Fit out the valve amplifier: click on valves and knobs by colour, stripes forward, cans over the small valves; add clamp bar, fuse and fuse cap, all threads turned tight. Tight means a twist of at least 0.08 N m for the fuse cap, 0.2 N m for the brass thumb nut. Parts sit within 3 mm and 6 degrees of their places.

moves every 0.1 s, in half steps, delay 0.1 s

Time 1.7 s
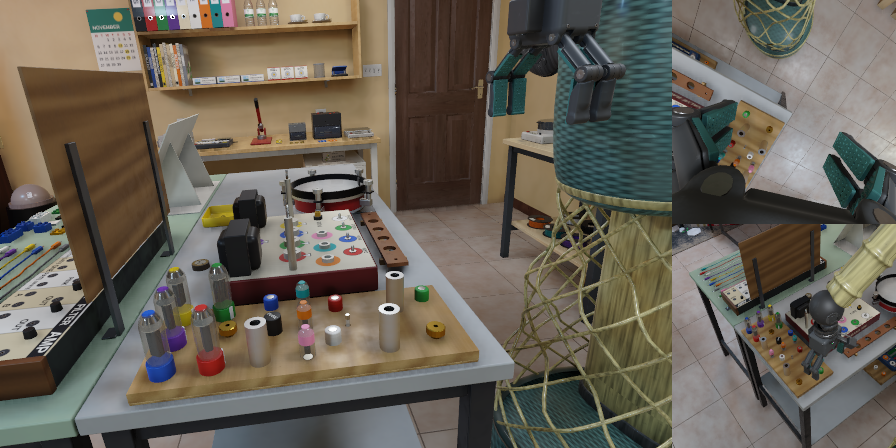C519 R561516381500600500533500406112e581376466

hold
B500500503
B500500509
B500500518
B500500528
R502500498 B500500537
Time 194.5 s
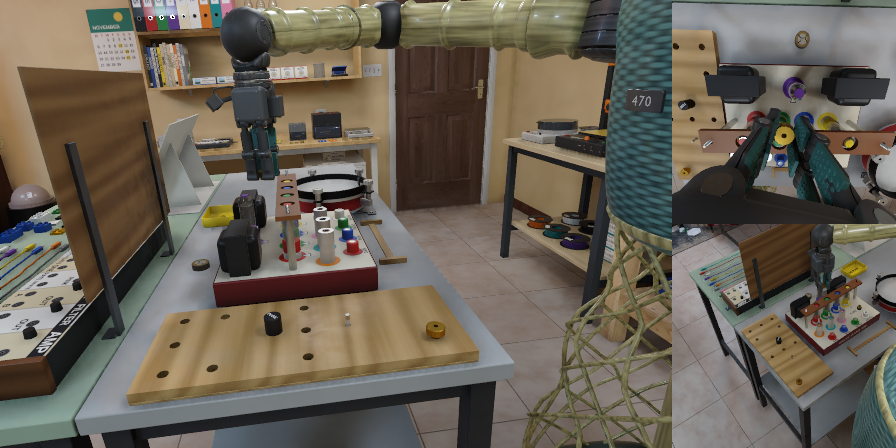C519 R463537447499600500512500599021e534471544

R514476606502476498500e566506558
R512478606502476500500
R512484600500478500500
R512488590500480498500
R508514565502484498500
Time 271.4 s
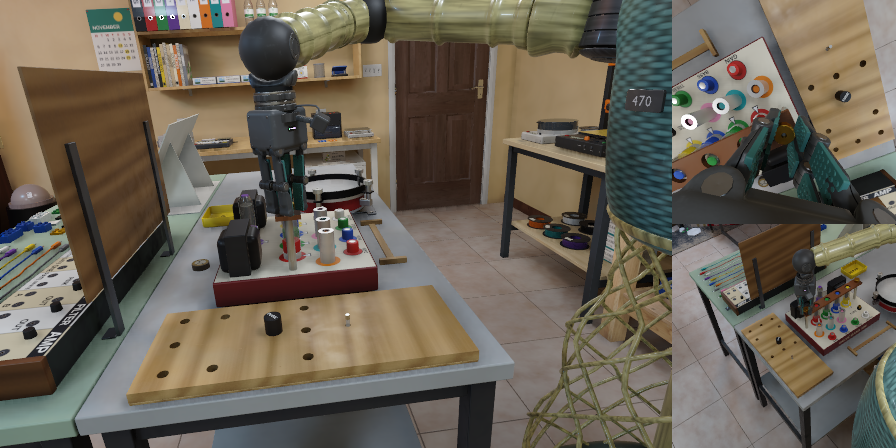C519 R476546415500600500436500424022e520467525

R500496500502598500500e498496496
R500496500502580500500
R500496500500542502500
hold
hold
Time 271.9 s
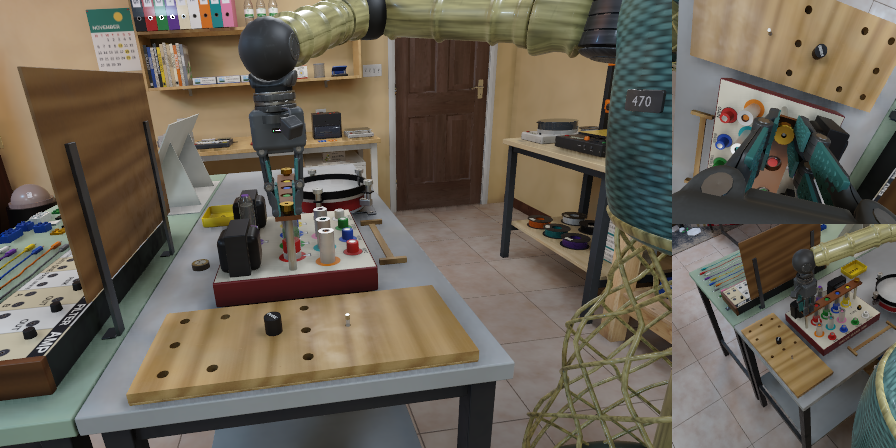C519 R476546415500600500401500488022e520465525

R500496500500500500511
hold
hold
hold
R500502498502494500500
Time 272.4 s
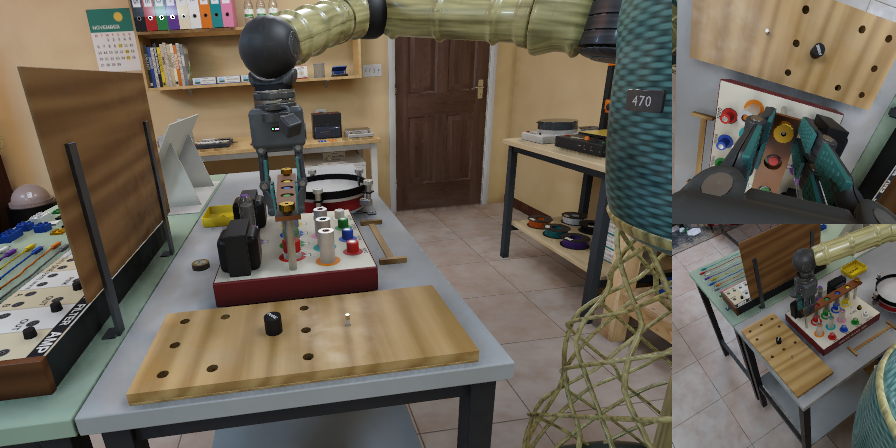C519 R476545415500600499401500488033e520465525

R500502498500460500500e500508502
R500500498500422500500e498512500
R502498500500404500500
R500498500500400500500e500508502
R500500498500400500500
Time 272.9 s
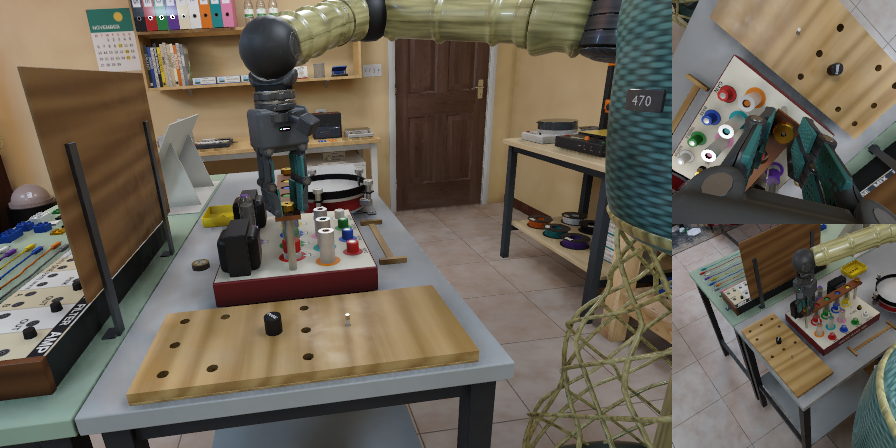C519 R476545415500600500418500443033e520466525

R500502498500400498500e500506502
R500500498500398498500e500508502
R502500500500400500500
R500498500500400500500e500508502
R500498500500398500500
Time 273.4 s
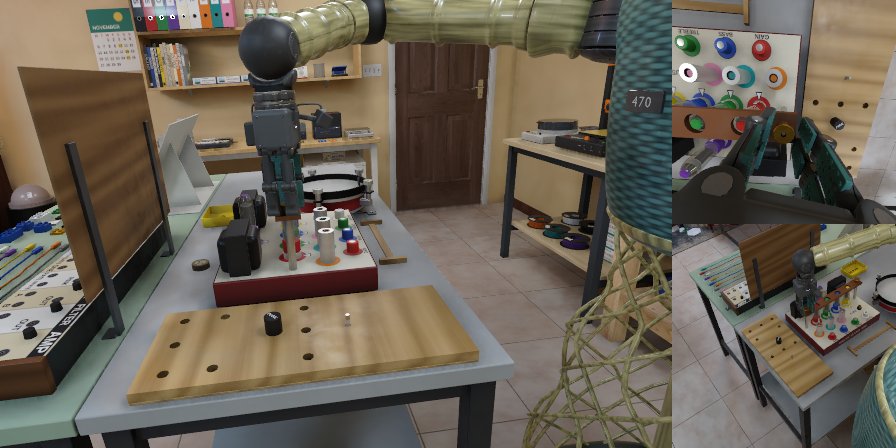C519 R476546415500600500499500400033e520468525

R500500500500398498500e500508502
R500500498500400498500
R500500498498400500500e500504500
R500498498498400500500e502508504
R502500500500398500500
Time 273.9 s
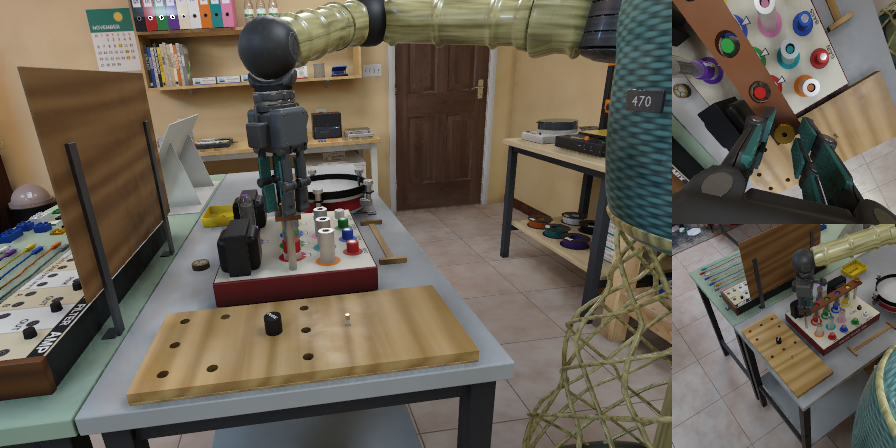C519 R476545414500600500581500442033e520469526

R500500500500398500500e502506504
R500500498500400500500
R502500498500400500500e500508502
R502498498500400498500
R500500500500400498500e500508502
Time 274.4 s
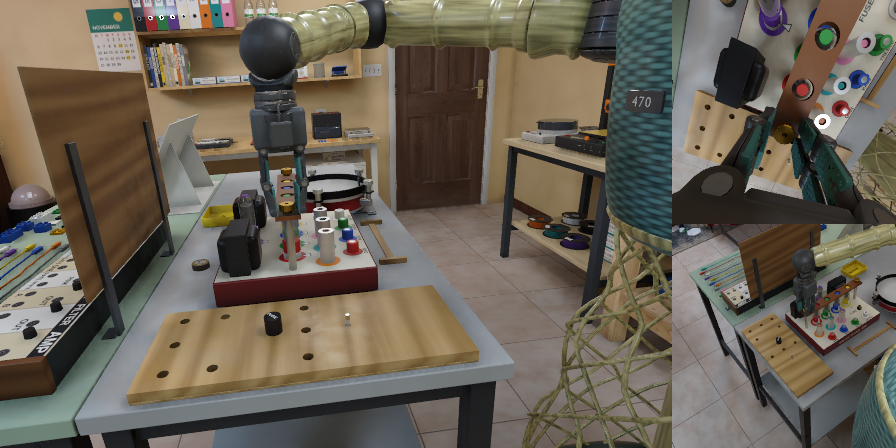C519 R476545414500600500594500533033e520471526

R500500500498400500500
R500500500498400500500e502504502
R500498500500398500500e500504500
R500500498500398500500e500510502
R500498498500398500500
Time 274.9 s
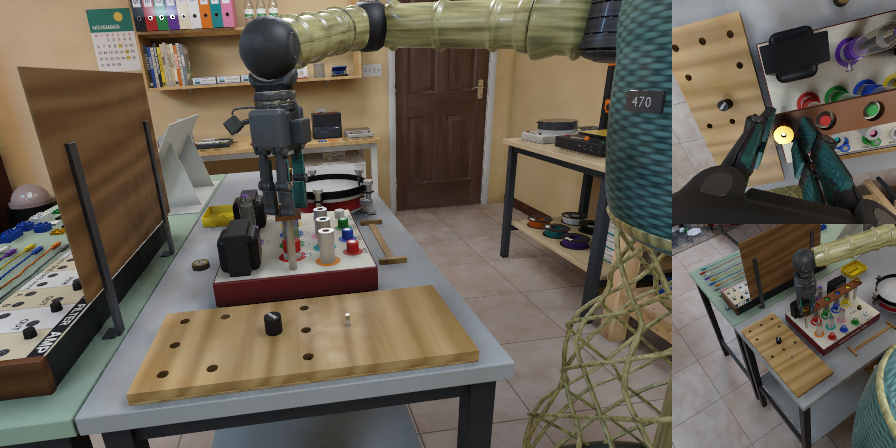C519 R476546415500600500528500596033e520472526

R500500500500400500500e500502500
R502500500500400498500e500510502
R500500500500426498500
R500500500500466500500
R500500498
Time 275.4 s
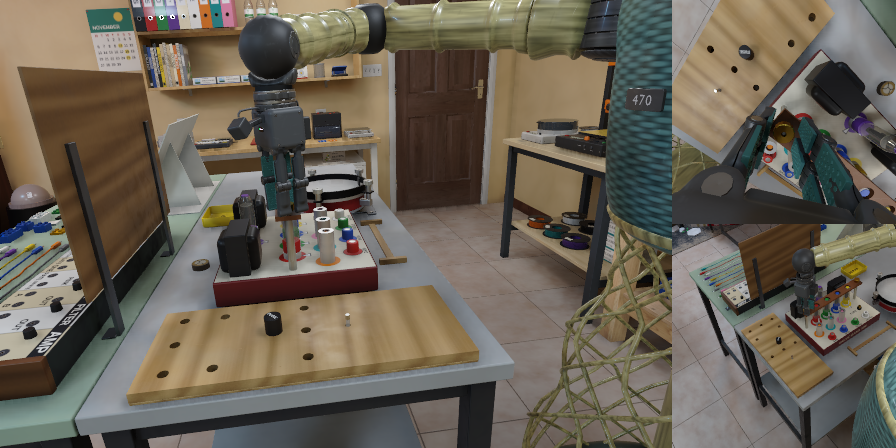C519 R476545415500600500443500582033e520474526

R500498498500500500484
hold
hold
hold
hold
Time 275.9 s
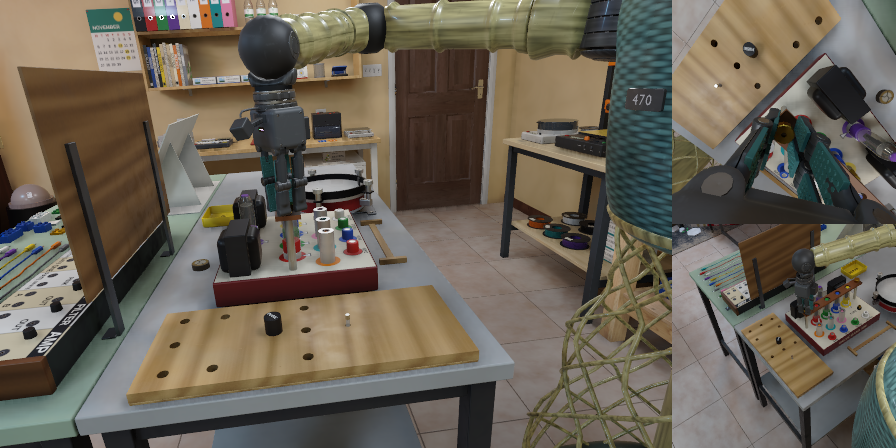C519 R476545415500600500441500580022e520473526

R500500500500528500494
R500500500500570500500e502500502
R500500500500594502500
R500500500502602502500e500498500
R500500500502604500500
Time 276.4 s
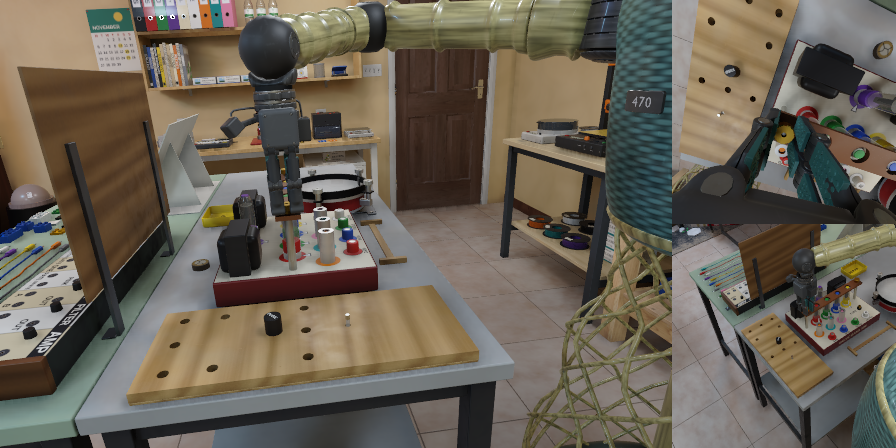C519 R476545415500600500490500599022e520473526

R500500500502604500500e500496500
R500500500502604500500
R500500500502604500500e500496500
R500500500502602500500e498502498
R500500500502602500500
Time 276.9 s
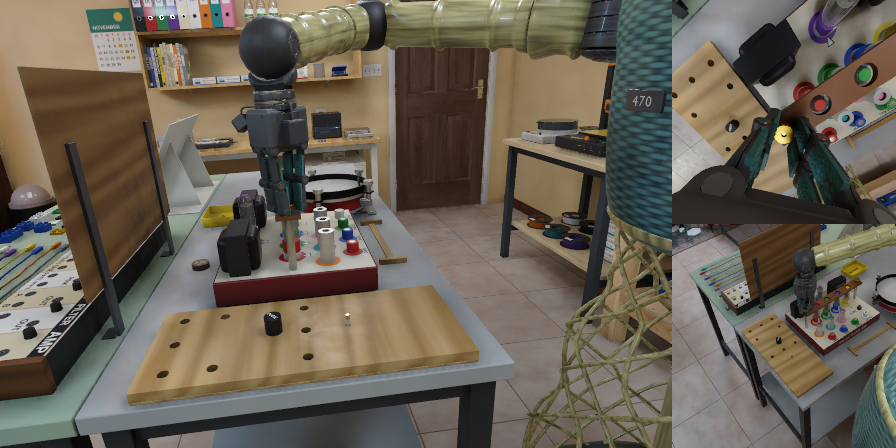C519 R476545415500600499577500564022e520472526

R500500500502604500500e498492496
R500500498502602500500e500496500
R500500498502604500500e497496494
R500500500502604500500e498494496
R500500500502602500500e498494496
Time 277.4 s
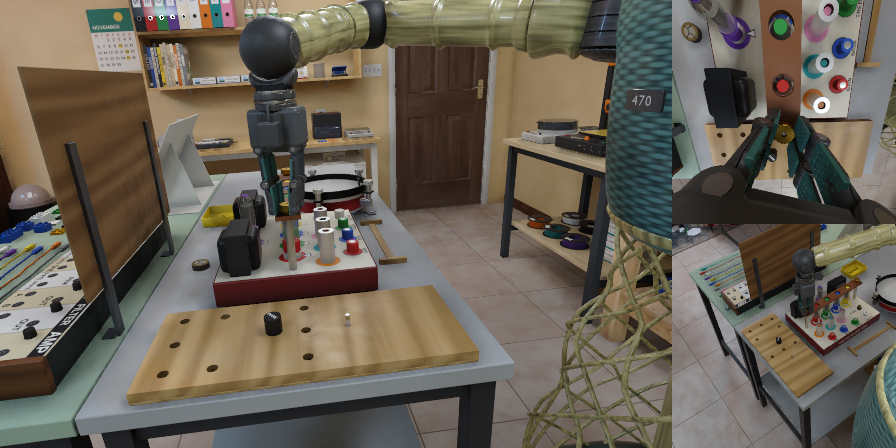C519 R476545415500600500596500472022e520471526

R500500500502604500500e500496500
R500500500502604500500
R500500500502604500500e500496500
R500500500502604500500
R500500500502602502500e498494496
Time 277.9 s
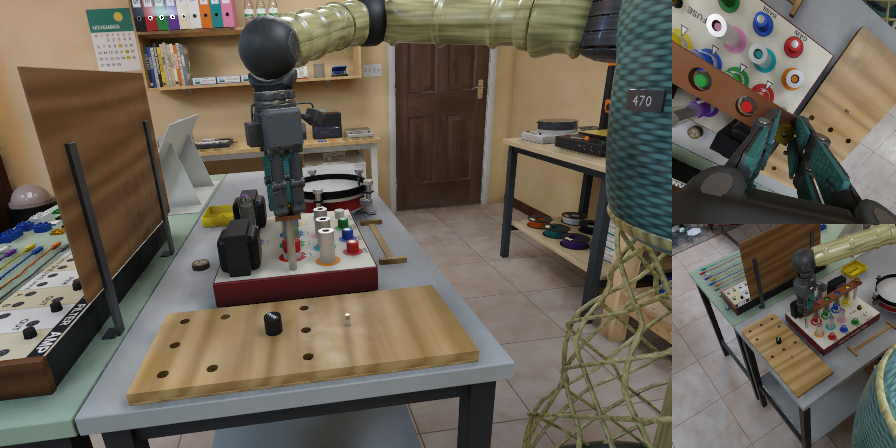C519 R476546415500600500531500405022e520469526

R500500500502604502500
R500500500500604500500e500494498
R500498500500604500500e502498502
R500498500500606500500e500494498
R500498498502606500500e500494500
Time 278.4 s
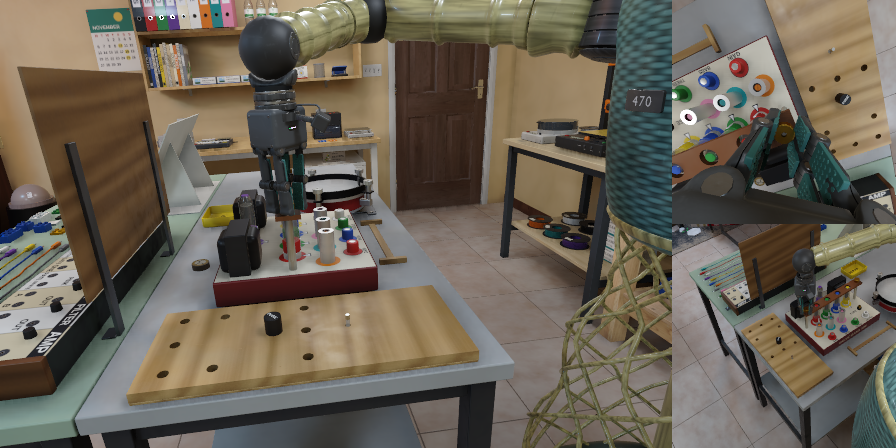C519 R476546415500600500439500420023e520467525

R500498498502586500500
R500500498500546502500
hold
R500500500500502500500
hold
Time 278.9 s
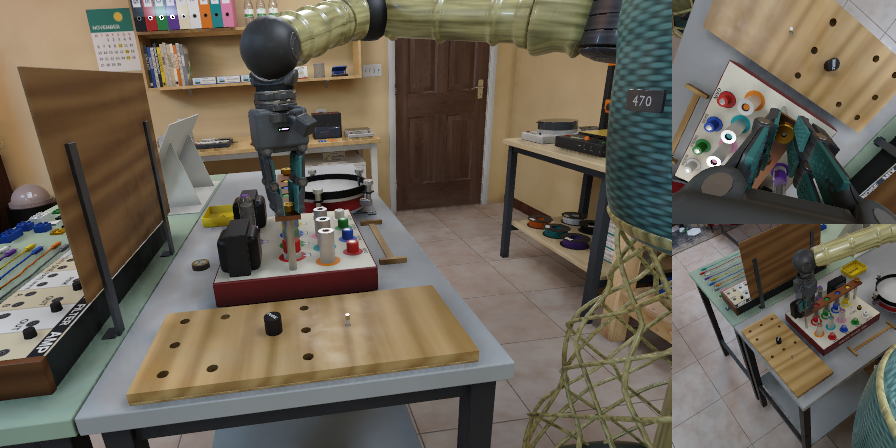C519 R476546415500600500409500459021e520466525

hold
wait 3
R500500498500522500500
R500498498500540500500e500500500
R500498498502530500500
hold
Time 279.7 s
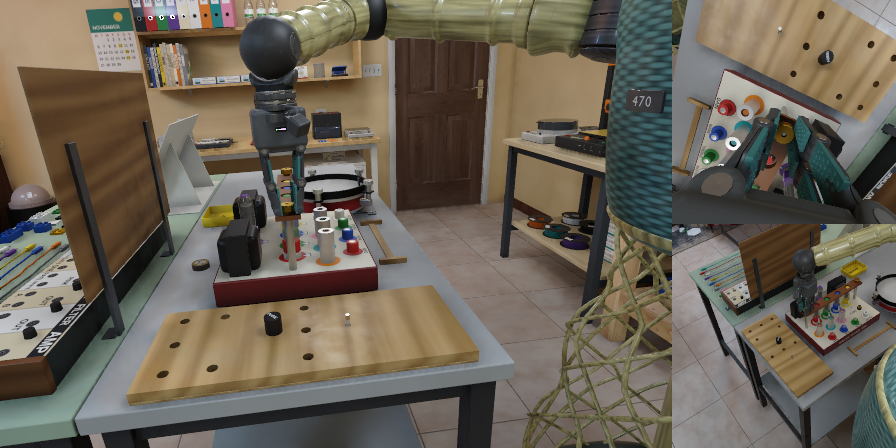C519 R476546415500600500403500475022e520466525

R500500500500504500500
hold
hold
hold
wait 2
R500500500500500500512
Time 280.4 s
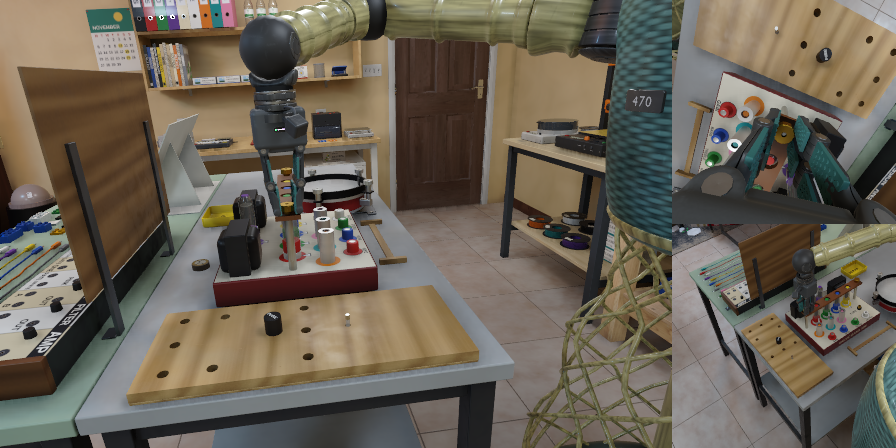C519 R476546415500600500403500477021e520466525

hold
hold
hold
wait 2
R500480498
R502462496500498500500
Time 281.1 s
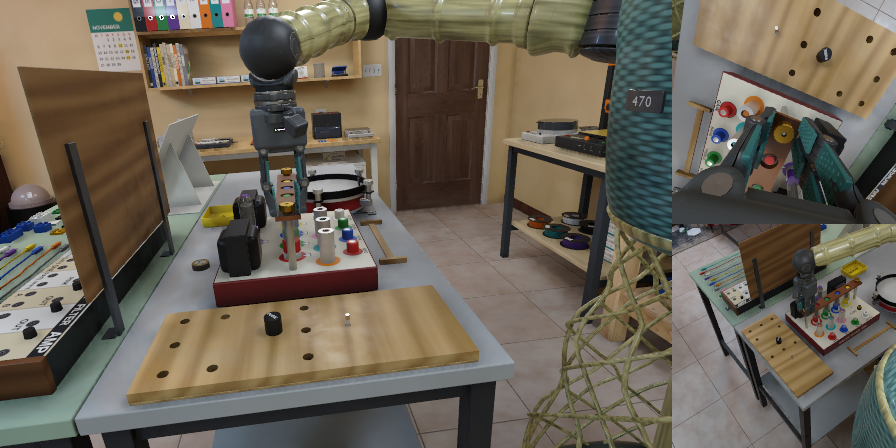C519 R476546415500600500403500477033e520466525

R510458483500492500500e499484494
R522466468500486500494e492490485
R534490450500478500500e481496470
R544514435500472500492e473502457
R549534427500468500500e468510448
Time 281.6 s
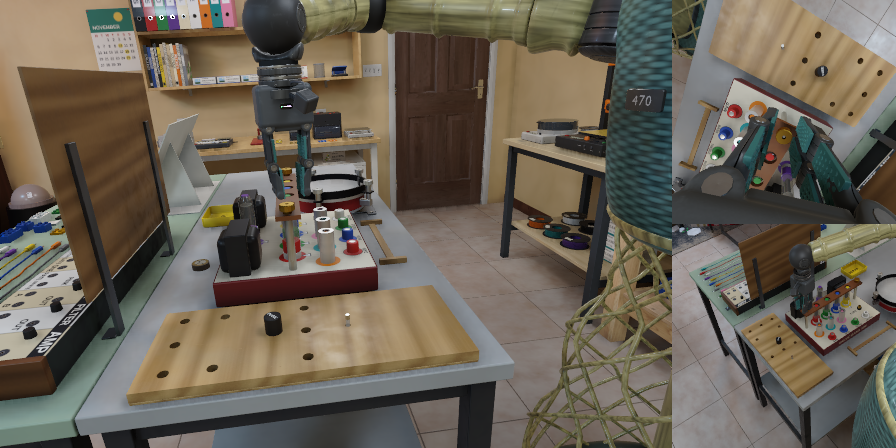C519 R481538408500600500406500467027e518462522

R549546427500468500500e466516444
R546560433500470500500e466528444
R539568442500474498500e470532450
R531576455498480500500e475538455
R524582469498486500500e481544470
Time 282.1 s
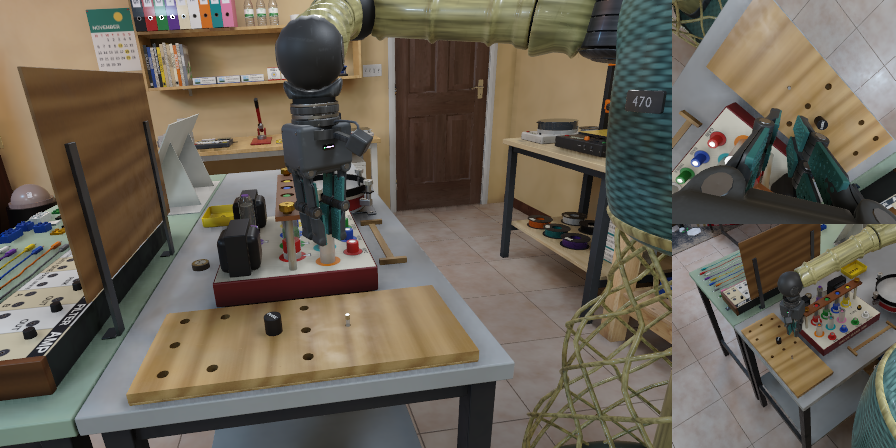C519 R493552390500600501419500442020e509468506

R514576484500490500500e486544478
R505564493e491536487
R502548498e495524491
R502534498e498522500
R500518500e500514502
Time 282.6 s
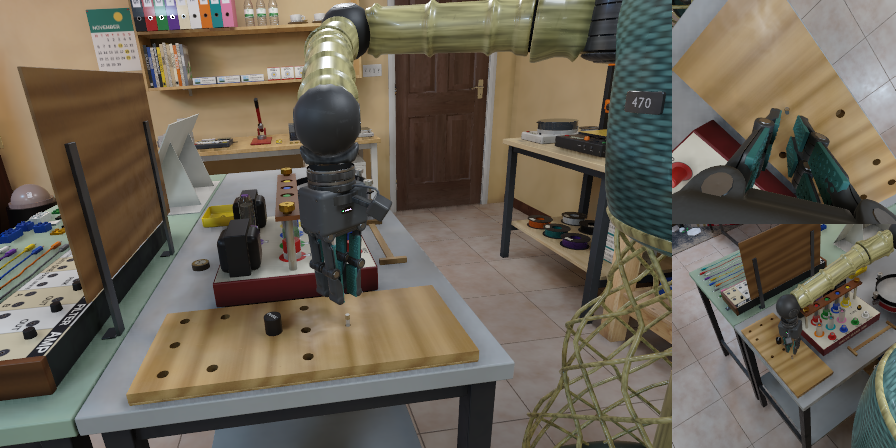C519 R497570386500600501424500436020e506478500

R500510500e500504502
R500504500
hold
hold
R500500500
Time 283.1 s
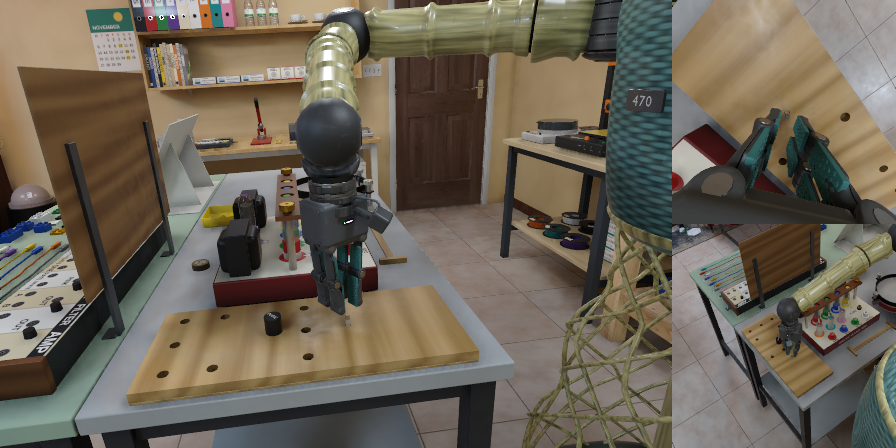C519 R497573385500600500423500436020e506479500

hold
hold
R500510498500496500500
R500522498500492500500
R500526500500492500500
R500520500
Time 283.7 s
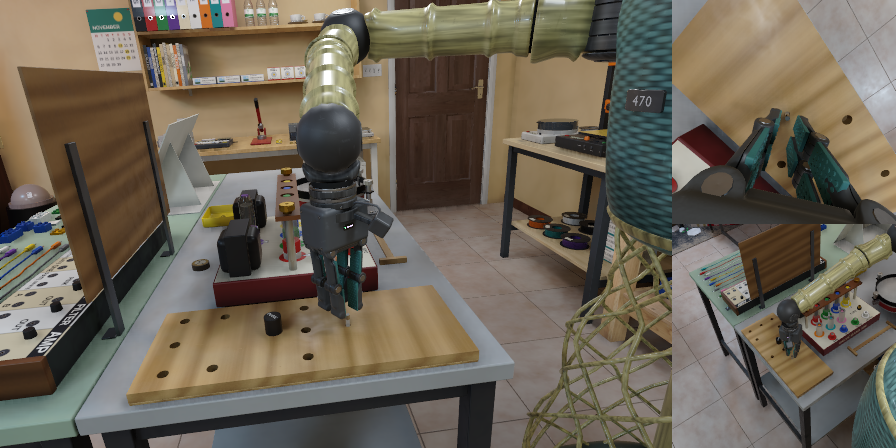C519 R497576385500600500425500433020e505480499

R500514500
R500508500e498512502
R500504500
R500502500
hold
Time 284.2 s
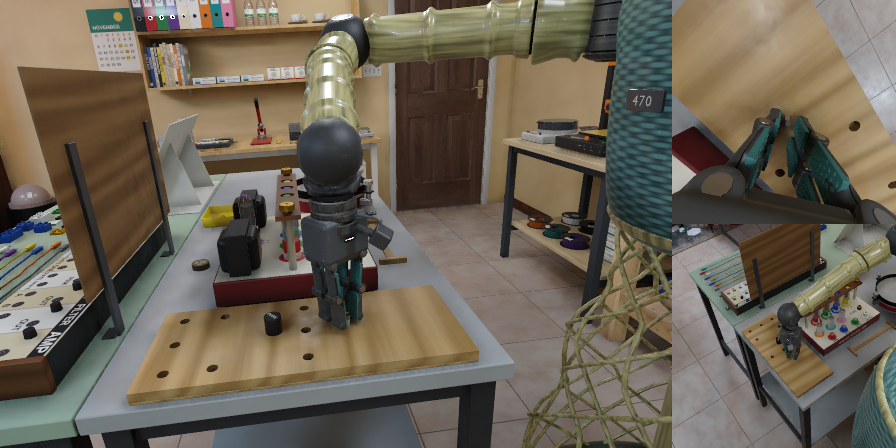C519 R497580385500600500427500432020e505483499

R500500498500498500480
hold
R500500500500500500500
hold
hold
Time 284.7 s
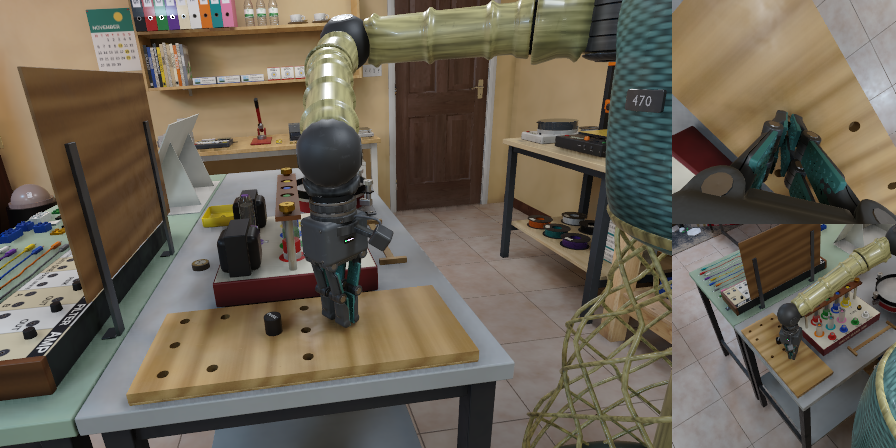C519 R497580385500600500427500432005e505483499

hold
R500480498
R500456500
R499430506500502500500e508464517
R498414514500504500500e513460526
R494412534500508500500e521452541
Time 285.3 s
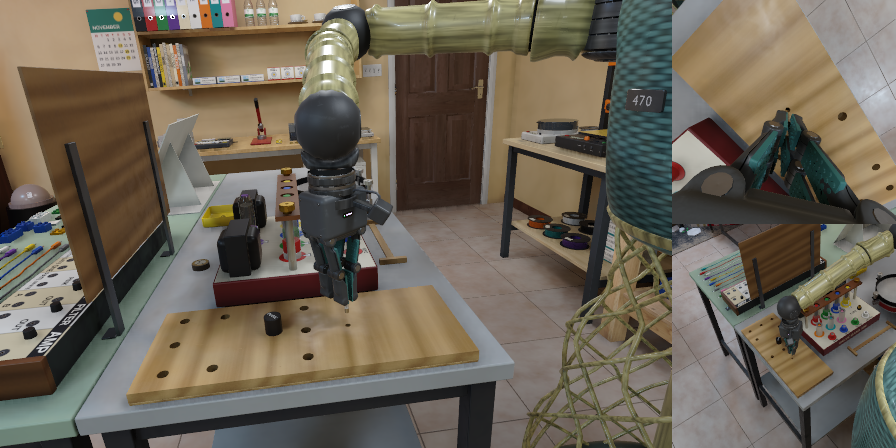C519 R496569386500600500426500432005e506478501

R494418554500512498500e531454560
R491432573500516498500e540466573
R490450587500518500500e547478580
R489468595500520500500e552490585
R488480599502522498500e556496587
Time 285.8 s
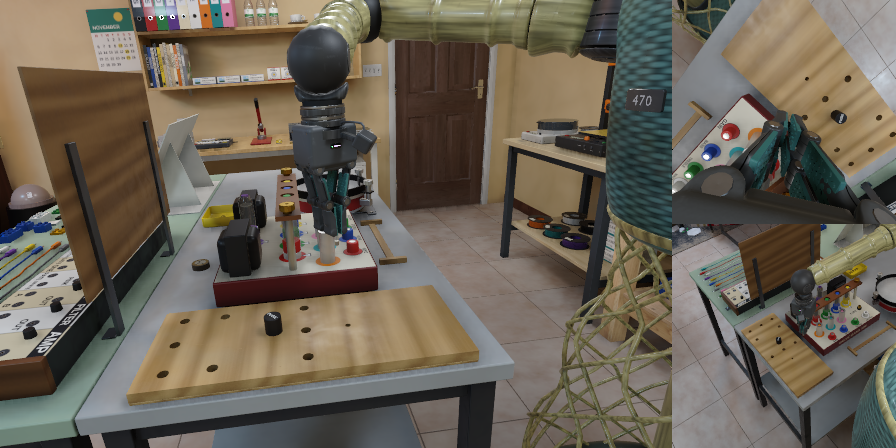C519 R494550405499600499418499443005e516468518

R488490601502522498500e559502583
R486496603502522500500e563504582
R488498603502522500500e565506578
R490500604502522500500e568506574
R488502603502522500500e567508566
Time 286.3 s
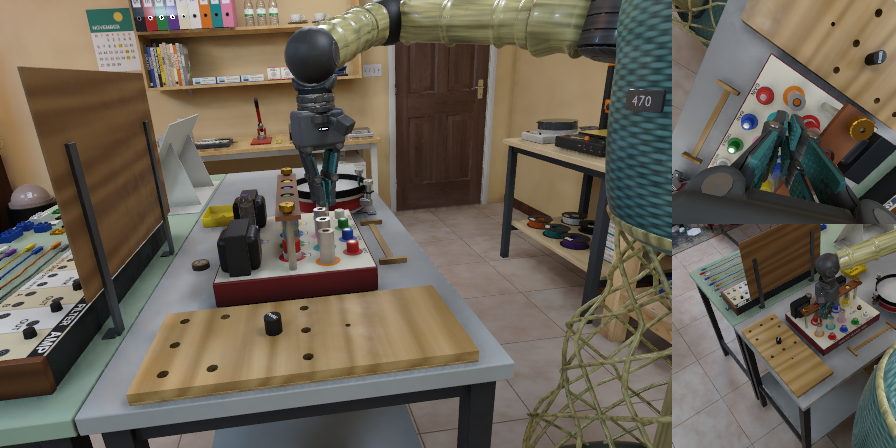C519 R490548433500600500408500462005e532468541

R488502601500522500500e567508560
R488500601500522500500e570510559
R488500603502522500500e568514554
R488500603502522500500e569514550
R488502601502522498500e563518544
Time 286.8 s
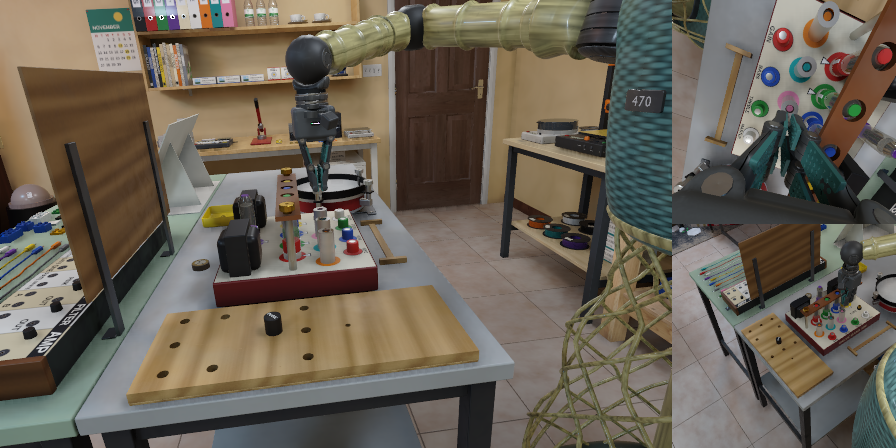C519 R487549461500600499402500482005e552471559

R491508596502522498500
R492516586500518500500
R493532560500512502500
R496546534502508500500
R498546514
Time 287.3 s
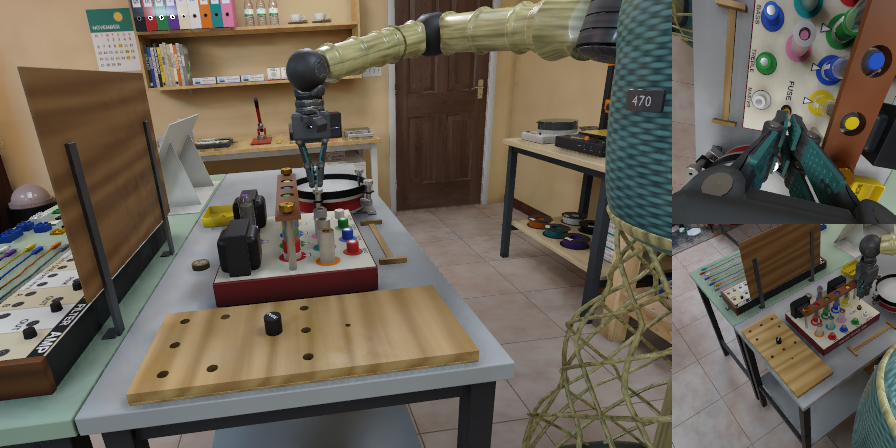C519 R484554483500600499400500498005e567476568

R498534502
R500518498
R502508498
R502504498
R500502498
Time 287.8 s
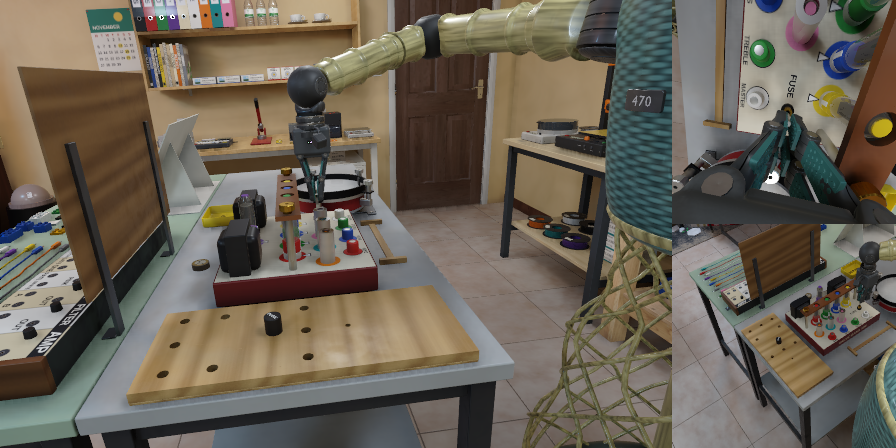C519 R484561485500600500400500499005e566477568

hold
R500500498
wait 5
R502498498
hold
hold
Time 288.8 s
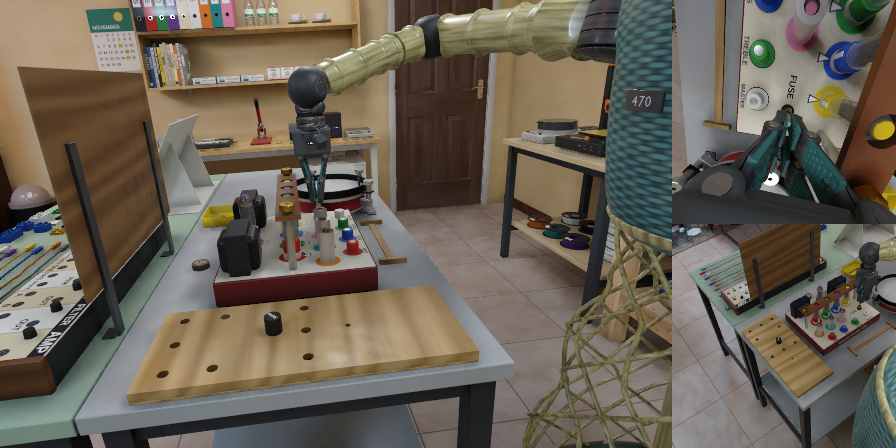C519 R484561484500600500400500499005e566477568

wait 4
R498504498
R498508498
R500510498
R500510498
R500508500
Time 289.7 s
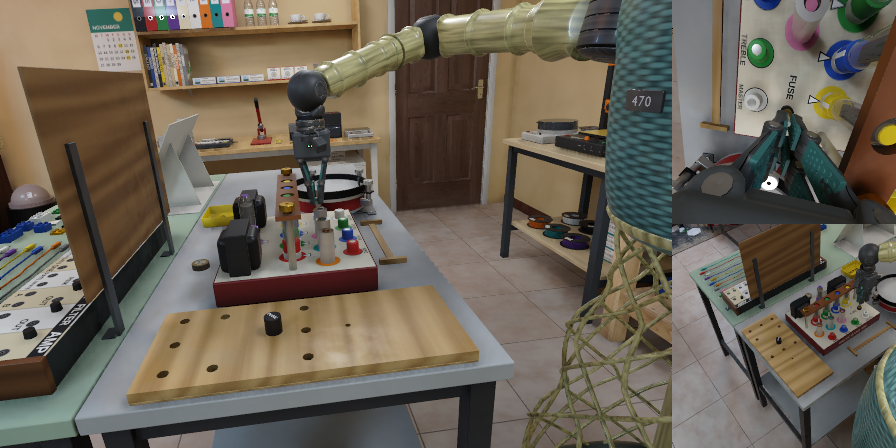C519 R484563484500600500400500499005e566477568

R500508500
hold
hold
hold
R502508498
R500516498
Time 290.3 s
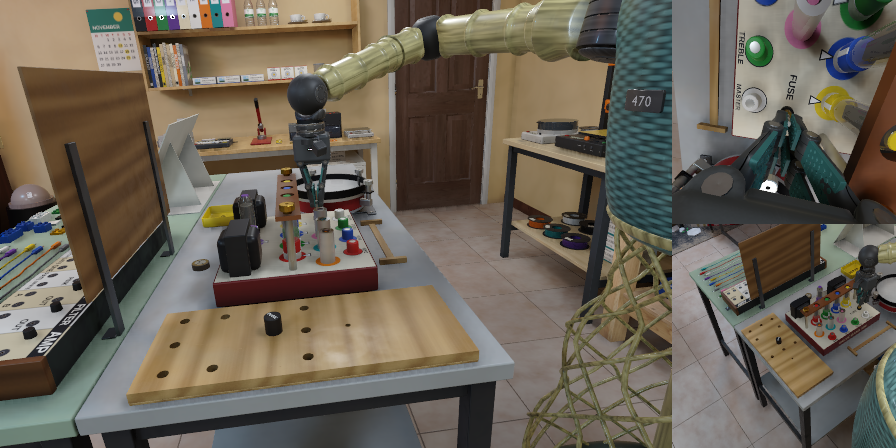C519 R483564484500600500400500499005e565478568

R500516498e498512500
R500510500
hold
R500500498
hold
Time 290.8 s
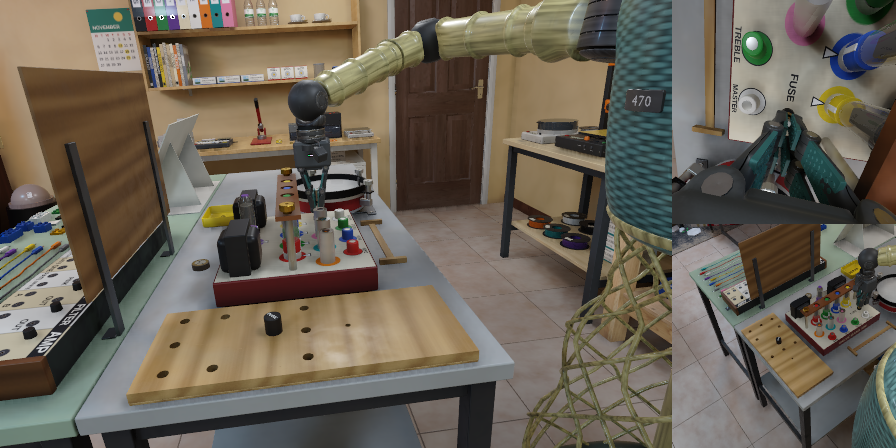C519 R483568484500600500400500499005e565479568

hold
R500500498500500500510
R500500498500500500508
hold
hold
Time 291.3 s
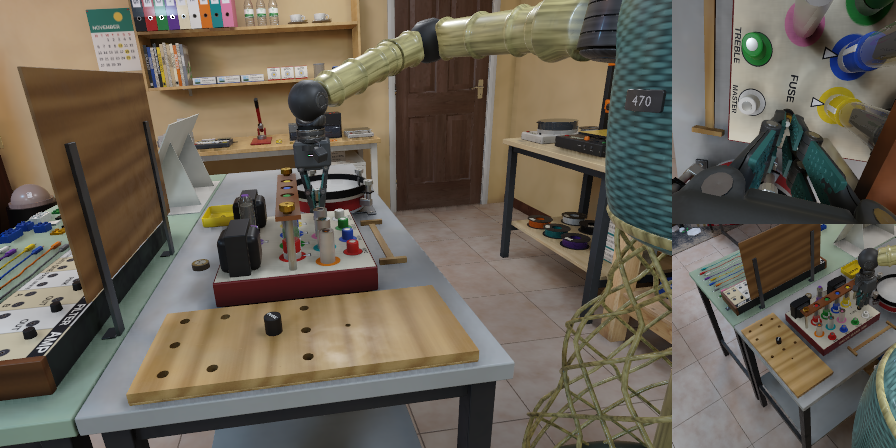C519 R484568484500600500400500499015e565479568

hold
hold
hold
hold
hold
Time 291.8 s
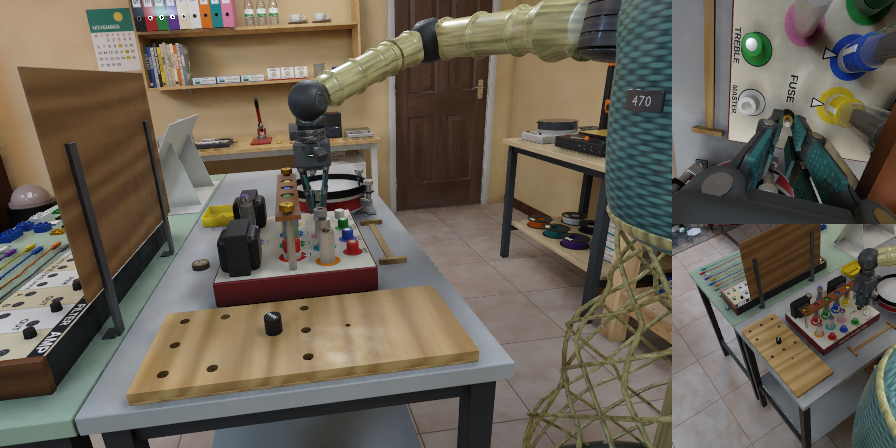C519 R483568484500600500400500499014e565479568

hold
hold
hold
hold
R500478500
R500452496500498500500
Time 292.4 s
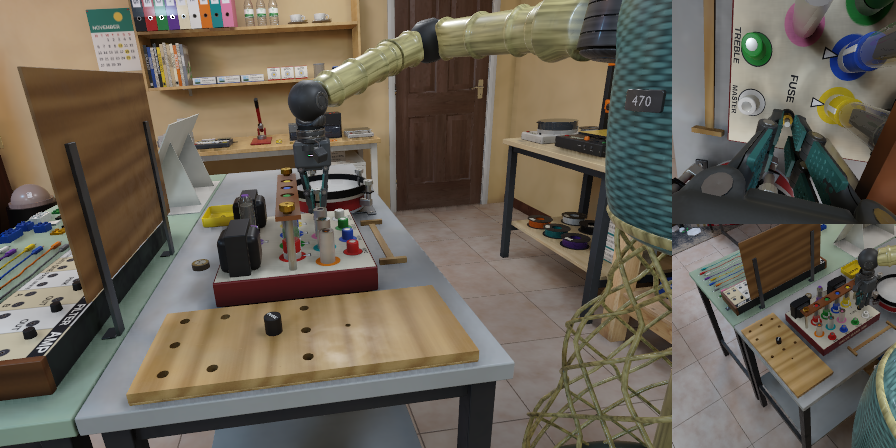C519 R484568484500600500400500499014e565479568

R499424488500492500500
R499410476500486500500
R496412461500476500500e485476490
R494426451500468500500e470478480
R492446445500464500500e463478475
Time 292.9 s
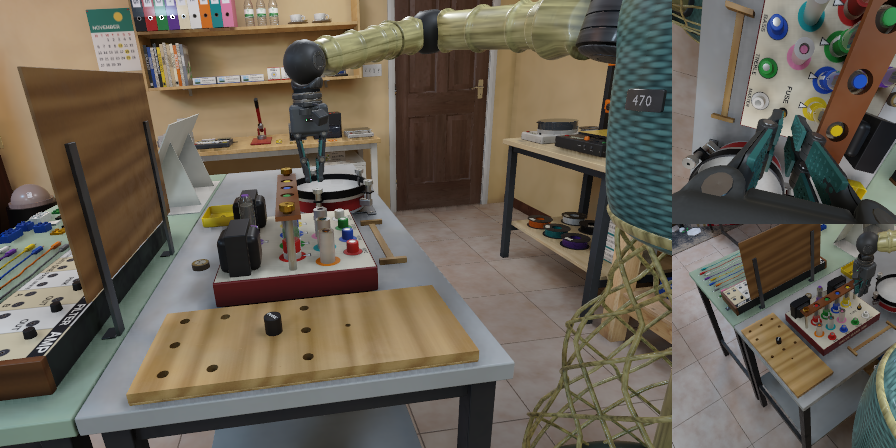C519 R483547478500600500401500485014e565474567

R493460443500462500500e463480475
R495472443500462498500e459486473
R494476445500462498503
R492482445500462500500
R494488445500464500500
